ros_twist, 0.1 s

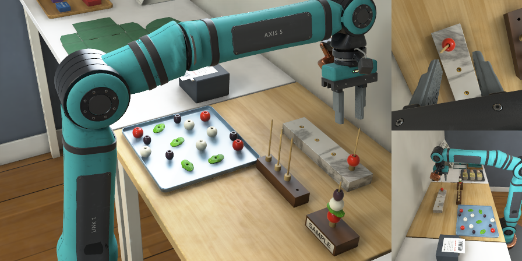R 661 -105 175, -2 -26 -97, -100 9 0, 41. Camera -93 -864 834, 37 74 -57, 90 -44 0

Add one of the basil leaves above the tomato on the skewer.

twist: {linear: {x: -0.200, y: 0.130, z: 0.017}, angular: {x: 0.19, y: -0.07, z: -0.42}}
gripper: {position: 0.041}
